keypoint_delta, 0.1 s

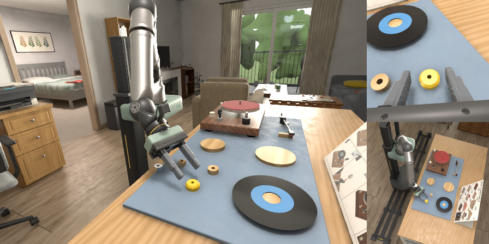R -1 287 444, 58 57 -58, -71 0 -70, 51. Base. Camera 343, -1 33 94, 100 4 0

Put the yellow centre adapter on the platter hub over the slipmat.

R504513496500500498500500498
